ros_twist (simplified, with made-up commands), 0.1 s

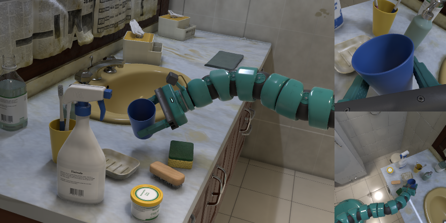R 627 -704 94, 82 -27 -51, -2 -90 44, 67. Camera 1041 209 573, -44 -80 -40, -89 43 10

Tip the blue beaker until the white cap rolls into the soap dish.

twist: {linear: {x: 0.053, y: 0.020, z: -0.005}, angular: {x: -0.42, y: 0.46, z: 0.22}}
gripper: {position: 0.062}
